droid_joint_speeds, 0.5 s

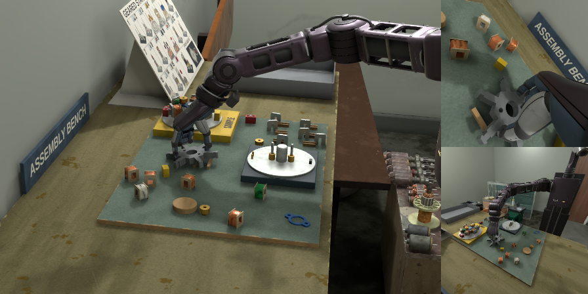R joints 80 46 -97 64 97 -44 -10, 610 -271 31, -12 -1 -99, 91 40 -12, 35, tips 13 8 105, 12 74 106, 5 37 59, -9 33 53, -18 33 48. Torso joints 676. Base. Camera 245 1136 734, 19 -88 -43, -97 -22 3

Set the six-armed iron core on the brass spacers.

[0.12, 0.63, -0.01, 0.96, -0.05, -0.01, -0.15, 0.75, 0.000, 0.003, -0.001, 0.000, -0.004, -0.002, 0.000, 0.000, -0.006, 0.000, 0.000, -0.003, -0.001, 0.001, -0.004, 0.003, 0.000, 0.000, 0.000]
